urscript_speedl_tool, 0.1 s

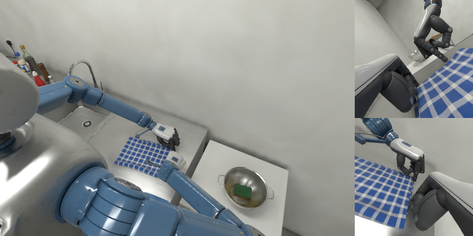R -22 1060 608, -18 98 13, 45 -4 89, 0, tips 30 62 114, 25 66 176, 9 62 106, -14 57 94, -31 55 85. L 11 1072 746, 44 86 -23, -78 50 38, 0, tips 30 -63 114, 24 -68 177, 9 -62 105, -15 -58 94, -31 -55 85. Camera 1149, 2 72 69, 100 -3 0

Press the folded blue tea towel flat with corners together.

speedl(in_tool([-0.018, 0.019, -0.026, 0.00, 0.00, 0.00]), a=5) # right
rq_move(255) # right
set_thumb([0.000, 0.000, 0.000]) # right
set_index([0.000, 0.000, 0.000]) # right
set_middle([0.000, 0.000, 0.000]) # right
set_ring([0.000, 0.000, 0.000]) # right
set_little([0.000, 0.000, 0.000]) # right
speedl(in_tool([0.000, 0.000, 0.000, 0.00, 0.00, 0.00]), a=5) # left
rq_move(254) # left
set_thumb([0.000, 0.000, 0.000]) # left
set_index([0.000, -0.001, -0.010]) # left
set_middle([0.000, 0.000, 0.000]) # left
set_ring([0.000, 0.000, 0.000]) # left
set_little([0.000, 0.000, 0.000]) # left
